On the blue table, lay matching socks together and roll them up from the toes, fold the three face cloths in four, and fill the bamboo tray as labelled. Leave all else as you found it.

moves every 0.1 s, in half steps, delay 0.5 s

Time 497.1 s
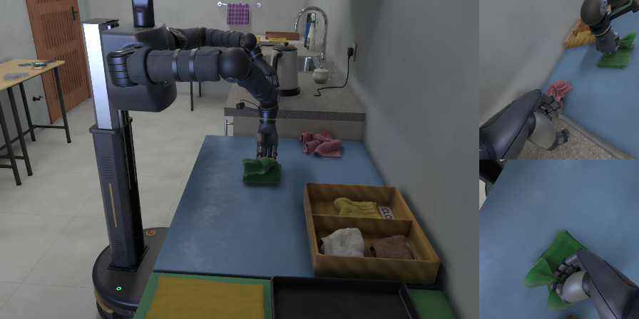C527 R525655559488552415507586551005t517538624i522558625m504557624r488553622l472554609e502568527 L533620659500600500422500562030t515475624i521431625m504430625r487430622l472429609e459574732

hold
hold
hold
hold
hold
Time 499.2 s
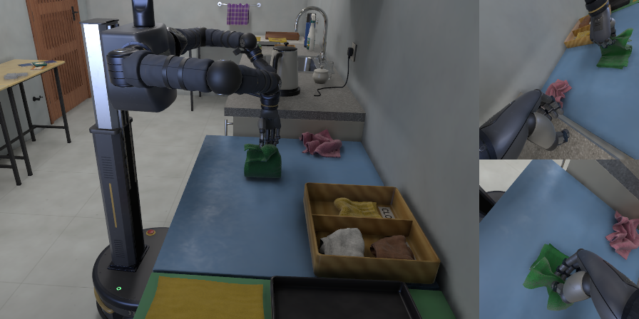C527 R527639564488585448521553582004t516540623i520560626m503558626r488553622l472554609e494567502 L533620659500600500422500562030t515475624i521431625m504430625r487430622l472429609e459575732

R506460499525516492500
R508460498525516492500
R509462495522518491500
R509462491518522491500i498481493
R512460487513526491500
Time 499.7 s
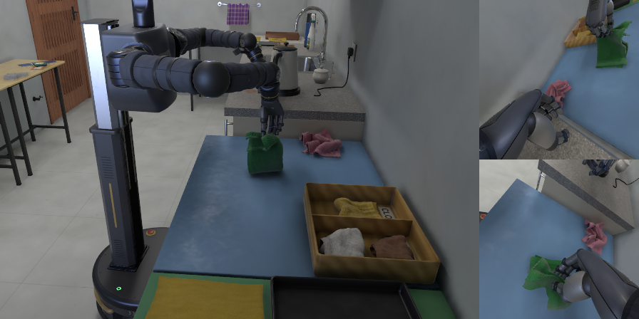C527 R528629565489595469535532588004t516541623i522561626m503559626r488553622l472554609e486565491 L533620659500600500422499562030t515475624i521431625m504430625r487430622l472429609e459575732

R514460484512528492500m501489495
R515462481509528491500t503524489r500498500
R517462476509528491500
R519462472511528490500
R519464470511528490500e471486479
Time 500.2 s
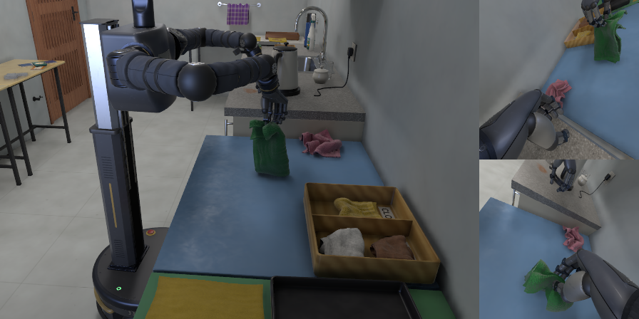C527 R532618563495599490556511582004t515541623i522561627m503560627r488553622l472553609e478565482 L533620659500600500422500562030t515475624i521431625m504430625r487430622l472429609e459575732

R519466468509528491500
R521470467509528491500
R521474467509528491500
R524476463505530493500
R526478462504532494500
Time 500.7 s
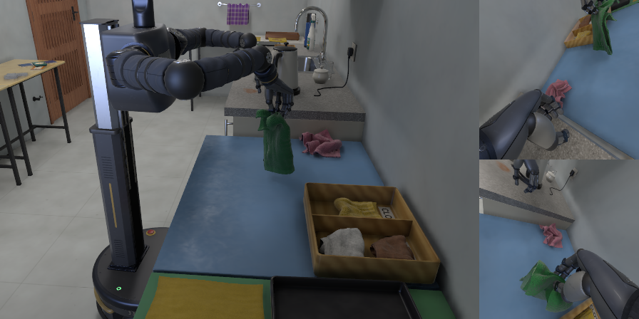C527 R536608557501600500575499566004t514542622i522561627m504561627r488553623l472553609e471562476 L533620659500600500422500562030t515475624i521431625m504430625r487430622l472429609e459575732

R527480457502532495500
R529480451501530497500
R532482448501530497500
R531486446500530496500e491490496
R526490453500524496500
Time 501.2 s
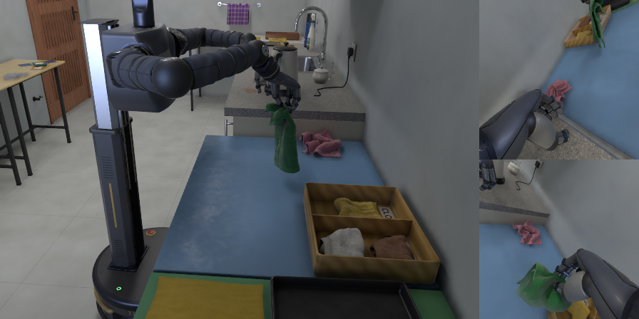C527 R544601547510599505591489540004t512542622i522560627m504561627r488553623l472553609e466560473 L533620659500600500422500562030t515475624i521431625m504430625r487430622l472429609e459575732

R518492466501518497500
R510496484500510500500
hold
hold
hold
